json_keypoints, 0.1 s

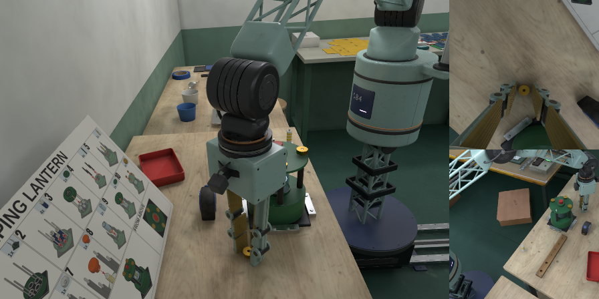R 875 559 25, 0 0 -100, 38 -93 0, 36. Base. Camera 1049 998 525, -26 -83 -49, -94 33 -6
{"arm": {"points": [874.9, 559.1, 145.1, 864.2, 584.9, 25.2, 885.2, 533.3, 25.1]}, "base": [0.0, 0.0, 0.000]}

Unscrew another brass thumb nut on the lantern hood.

{"arm": {"points": [874.9, 559.1, 154.1, 864.5, 585.0, 34.2, 885.0, 533.2, 34.1]}}
